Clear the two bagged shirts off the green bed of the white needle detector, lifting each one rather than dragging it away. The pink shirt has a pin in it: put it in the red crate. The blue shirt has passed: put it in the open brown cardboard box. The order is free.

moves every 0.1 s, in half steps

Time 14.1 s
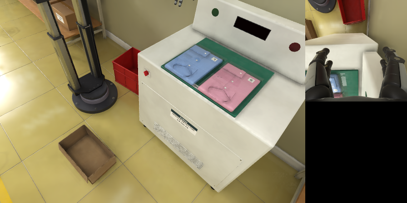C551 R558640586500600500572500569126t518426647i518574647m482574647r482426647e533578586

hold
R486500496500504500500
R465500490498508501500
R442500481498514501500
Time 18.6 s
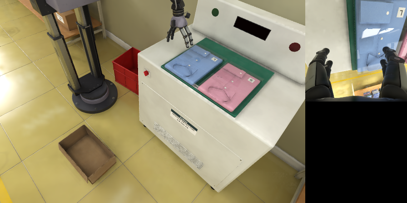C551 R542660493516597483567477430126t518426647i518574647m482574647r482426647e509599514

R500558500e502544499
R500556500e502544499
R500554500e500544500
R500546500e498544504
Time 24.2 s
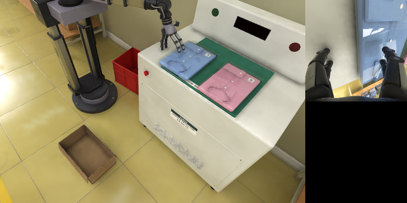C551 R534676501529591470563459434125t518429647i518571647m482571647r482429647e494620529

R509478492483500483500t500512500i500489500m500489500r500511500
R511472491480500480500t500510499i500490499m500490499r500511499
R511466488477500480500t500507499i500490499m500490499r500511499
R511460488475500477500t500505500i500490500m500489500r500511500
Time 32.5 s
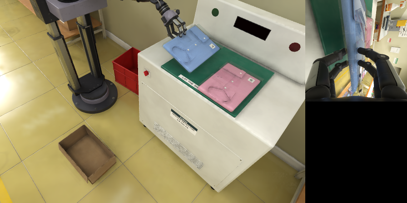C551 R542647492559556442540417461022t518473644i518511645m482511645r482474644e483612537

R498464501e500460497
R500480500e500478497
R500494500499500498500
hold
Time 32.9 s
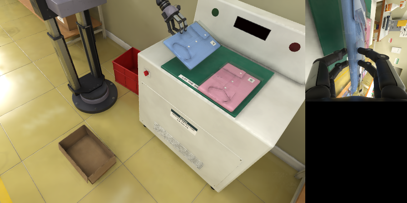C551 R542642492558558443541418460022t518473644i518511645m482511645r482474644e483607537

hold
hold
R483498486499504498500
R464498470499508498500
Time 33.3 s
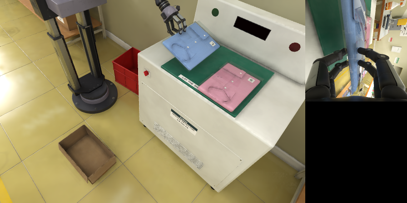C551 R540642490557558442540418459022t518473644i518511645m482511645r482474644e482607536

R450498456499512498500
R439498447499516498500
R428498440499520498500
R421498438499520498500
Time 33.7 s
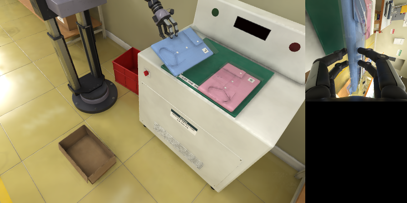C551 R526642478550558435535418454022t518473644i518511645m482511645r482474644e475607530

R416498438499522498500
R417498442497522500500
R415498444497522500500
R415498446497520500500i500470481m500470481
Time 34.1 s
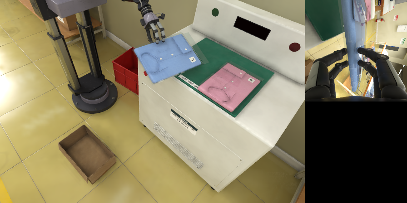C551 R508642465539558428527418449022t518473644i518511645m482511645r482474644e464607523

R411498445499522498500
R411498447499522498500
R412500452498522501500
R410500456500522500500
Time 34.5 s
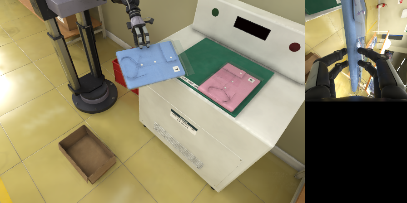C551 R488643453527558423519419445022t518473644i518511645m482511645r482474644e453607517

R408502460501524502500
R404506461503524500500
R406508467506524500500
R403512470507524502500
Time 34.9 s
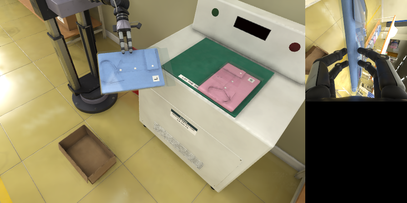C551 R467645445513562422509421439022t518473644i518511645m482511645r482474644e442607511

R401512474507524502500i500469480m500469480r500526492
R404514477508524501500
R402516478511526501500
R402518481511528501500
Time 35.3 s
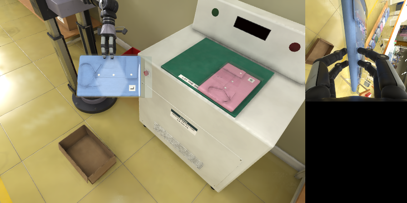C551 R446648440499568427498427432022t518473644i518511645m482511645r482473644e432607505

R402518484513528500500
R402518487513528497500
R400520488513528497500
R403520491514528498500
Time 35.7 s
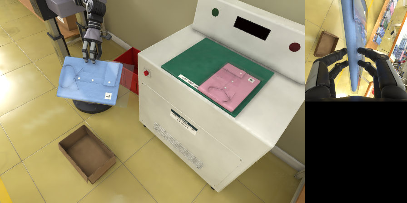C551 R424653437486576436482435427022t518473644i518511645m482511645r482473644e421607498

R401520492516532497500
R404518492515532495500
R404516492513530494500
R405516494513532494500
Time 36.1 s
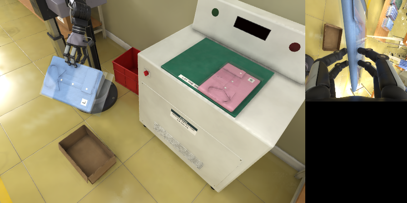C551 R402658435476583449462444426022t518473644i518511645m482511645r482473644e409607490

R404514492513532494500
R408512491510532494500
R417508492506530495500
R430506494505524496500
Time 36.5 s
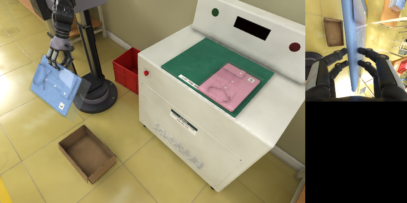C551 R383660434471588462444452433022t518473644i518511645m482511645r482473644e396606482

R446504496502518499500
R461502497500514500500
R480500498
R494498500501502502500
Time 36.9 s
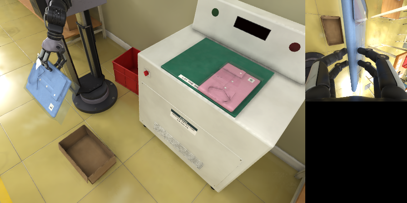C551 R376661433468588465438453437022t518473644i518511645m482511645r482473644e390607479

hold
hold
hold
R500502500
R500508500e501510502
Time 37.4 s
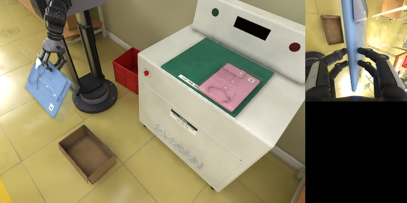C551 R376662433468588466438453437022t518473644i518511645m482511645r482473644e390607478

R500514500e501516502
R500522500498500501500e501524502
R500528500e501530502
R501536502e501538502
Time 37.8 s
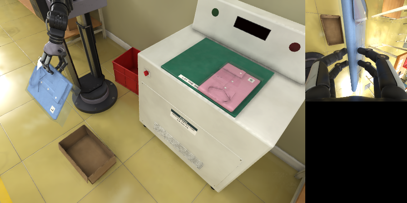C551 R376667433468588466438453437022t518473644i518511645m482511645r482473644e390612478

R501540502e500542500
R500546500e499542498
R500552500e496544495
R500556500e496544495
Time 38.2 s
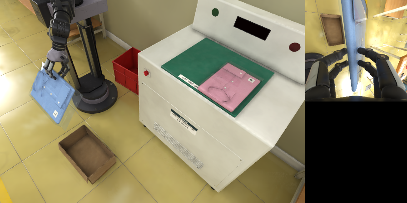C551 R376677433469589466438454436022t518473644i518511645m482511645r482473644e390621478

R500554500e497544497
R500552500e499544498
R501554502e500544500
R501552502e500544500
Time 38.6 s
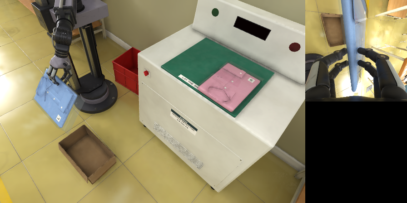C551 R376687433469589467438455436022t518473644i518511645m482511645r482473644e390631478

R500554500e499544498
R500552500e499544498
R500554500e499544498
R500552500e500544500
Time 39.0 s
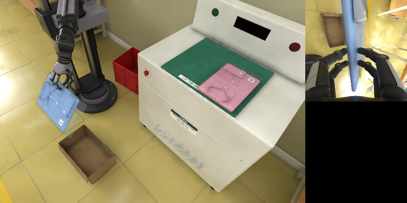C551 R376697433469589467438455436022t518473644i518511645m482511645r482473644e390641478

R500554500e500546500
R501554502e500544500
R501552502e500544500
R500552500e500544500
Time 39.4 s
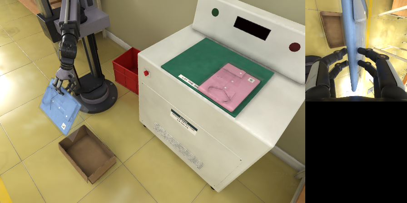C551 R376707433469589467438454436022t518473644i518511645m482511645r482473644e390651478

R500552500e499544498
R500554500e499546498
R500554500e499544498
R500550500e500544500
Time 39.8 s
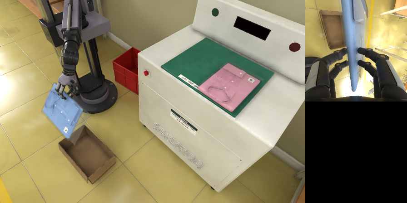C551 R376717433469589467438455436022t518473644i518511645m482511645r482473644e390661478

R500550500e501544502
R501552502r500526493e500544500
R501552502e500544500
R500552500e500544500
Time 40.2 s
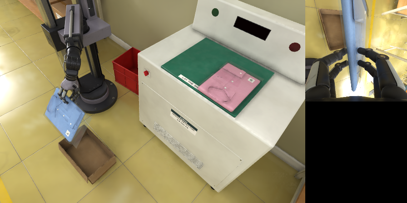C551 R376727433469589467438454436022t518473644i518511645m482511645r482473645e390671478

R500554500e499544498
R500552500e500544500
R500552500e500544500
R500552500e500544500
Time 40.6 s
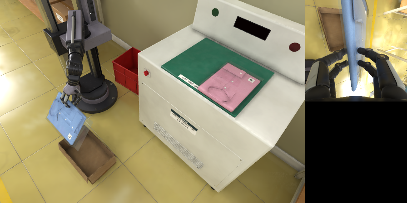C551 R376737433469589467438454436022t518473644i518511645m482511645r482473645e390681478

R500552500e500544500
R501554502e500544500
R501554502e500544500
R500554500e500544500
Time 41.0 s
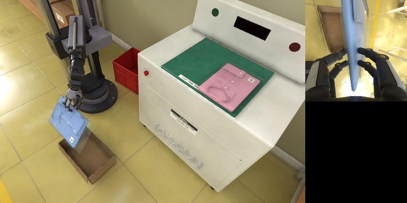C551 R376747433469589467438455436022t518473644i518511645m482511645r482473645e390691478

R500550500e500544500
R500550500e501544502
R500544500e503544503
R500538500e504542505
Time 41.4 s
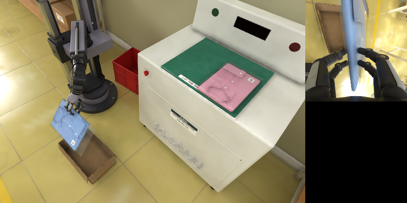C551 R376757433468588466438453437022t518473644i518511645m482511645r482473645e390701478

R501530502e503534503
R501520502e501522502
R498512501e500514500
R498506501e499508498
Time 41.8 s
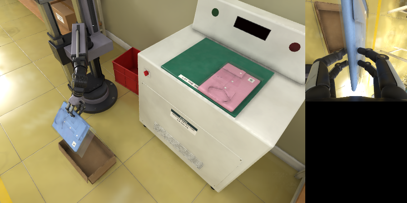C551 R376761433468588466438453437022t518473644i518511645m482511645r482473645e390706479

hold
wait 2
R500502500
R500510500e502510499
R500516500e502518499
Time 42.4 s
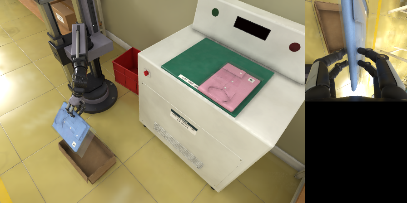C551 R376762433468588466438453437022t518473644i518511645m482511645r482473645e390708479

R500522500e502524499
R500530500e502530499
R500538500e502538499
R500542500e502542499
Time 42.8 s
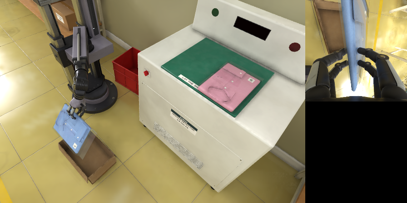C551 R376768433468588466438453437022t518473644i518511645m482511645r482473645e390714479

R500546500e500544497
R500552500e499544496
R501556502e498544494
R501554502e499544496
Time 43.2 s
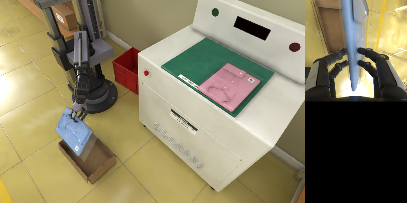C551 R376779433469589467438454436022t518473644i518511645m482511645r482473645e390724478

R500552500e500544497
R500554500e500544497
R500552500e500544497
R500552500e502544499
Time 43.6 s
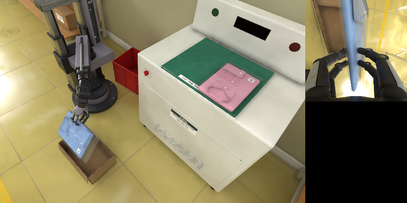C551 R376789433469589467438455436022t518473644i518511645m482511645r482473645e390734478

R500552500e502544499
R500552500e502544499
R500552500e502544499
R500552500e502544499
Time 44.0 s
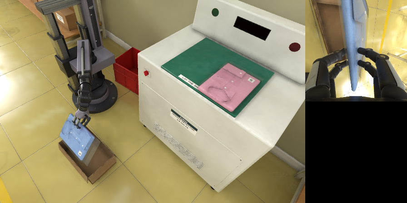C551 R376799433469589467438454436022t518473644i518511645m482511645r482473645e390744478

R501552502e502544499
R501554502e502544499
R500554500e500544497
R500554500e500544497
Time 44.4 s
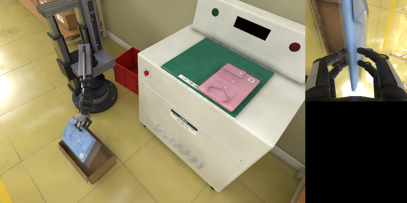C551 R376809433469589467438455436022t518473644i518511645m482511645r482473645e390754478

R500552500e502544499
R500552500e502544499
R500552500e502544499
R500554500e502544499
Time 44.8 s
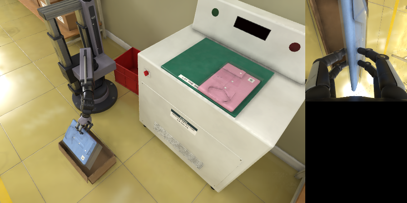C551 R376819433469589467438454436022t518473644i518511645m482511645r482473645e390764478

R500554500e502546499
R500552500e502544499
R500550500e503544500
R501552502e502544499
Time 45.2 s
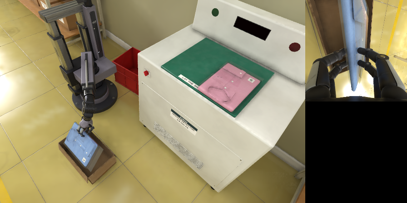C551 R376829433469589467438454436022t518473644i518511645m482511645r482473645e390774478

R501552502e502546499
R500552500e502544499
R500552500e500544497
R500552500e500544497
